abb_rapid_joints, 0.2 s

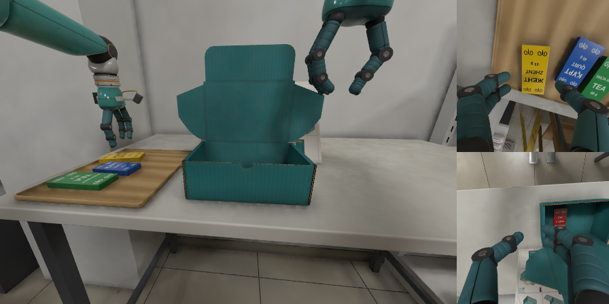R joints 113 60 -71 93 104 -98 -29, 512 -150 216, 0 1 -100, 1 100 1, 30, tips 0 -24 146, 12 23 146, -12 23 147. L joints 104 50 -91 29 107 -82 15, 673 390 77, 4 2 -100, -97 -25 -5, 73, tips 0 45 146, 12 -44 147, -12 -45 146. Torso joints 433. Base. Head 5 18. Camera 196 8 193, 95 9 -30, 9 -100 0
T_ROB_R: MoveAbsJ [113.0,59.8,-70.6,92.9,103.8,-97.8,-29.4], vmax, fine, tool0;
T_ROB_R: g_MoveTo 29.6;
T_ROB_R: Set_thumb [0.0,-23.9,145.5];
T_ROB_R: Set_index [11.5,22.6,146.4];
T_ROB_R: Set_middle [-11.5,23.0,146.7];
T_ROB_L: MoveAbsJ [104.0,49.9,-91.4,28.6,106.9,-82.0,14.7], vmax, fine, tool0;
T_ROB_L: g_MoveTo 72.6;
T_ROB_L: Set_thumb [0.0,45.3,145.5];
T_ROB_L: Set_index [11.5,-44.2,146.7];
T_ROB_L: Set_middle [-11.5,-44.6,146.5];
Set_torso [433.0];
Set_base [0.0,0.0,0.0];
Set_head [5.2,17.7];

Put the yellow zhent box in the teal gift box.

T_ROB_R: MoveAbsJ [113.1,59.9,-70.5,93.0,103.8,-97.8,-29.3], vmax, fine, tool0;
T_ROB_R: Set_thumb [0.0,-23.6,145.2];
T_ROB_R: Set_index [11.5,23.2,146.3];
T_ROB_R: Set_middle [-11.5,23.8,146.7];
T_ROB_L: MoveAbsJ [101.1,47.4,-90.3,25.9,106.3,-79.7,13.1], vmax, fine, tool0;
T_ROB_L: g_MoveTo 63.5;
T_ROB_L: Set_thumb [0.0,40.3,145.5];
T_ROB_L: Set_index [11.5,-39.2,146.7];
T_ROB_L: Set_middle [-11.5,-39.6,146.5];
